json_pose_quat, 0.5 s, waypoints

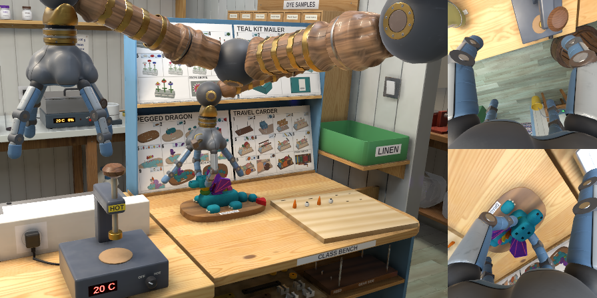R 782 -191 982, 1 3 -100, 87 -50 -1, 37, tips 0 -27 179, 138 0 164, 0 29 178, -137 0 165. L 676 449 1257, 0 0 -100, 0 -100 0, 195, tips 0 110 179, 110 0 179, 0 -110 179, -110 0 179. Base. Camera -66 1056 1490, 51 -82 -26, -84 -54 4
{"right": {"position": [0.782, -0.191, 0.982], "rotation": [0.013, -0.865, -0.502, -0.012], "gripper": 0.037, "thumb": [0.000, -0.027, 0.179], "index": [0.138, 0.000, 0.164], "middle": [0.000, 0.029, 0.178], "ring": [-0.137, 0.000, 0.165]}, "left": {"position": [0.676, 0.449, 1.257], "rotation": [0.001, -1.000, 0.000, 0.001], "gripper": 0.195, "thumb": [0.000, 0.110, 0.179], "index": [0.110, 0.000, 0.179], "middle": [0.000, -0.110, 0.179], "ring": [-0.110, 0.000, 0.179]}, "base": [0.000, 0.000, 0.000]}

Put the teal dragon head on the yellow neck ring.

{"right": {"position": [0.783, -0.191, 0.981], "gripper": 0.038, "thumb": [0.000, -0.028, 0.179], "index": [0.139, 0.000, 0.164], "middle": [0.000, 0.030, 0.179], "ring": [-0.137, 0.000, 0.164]}}
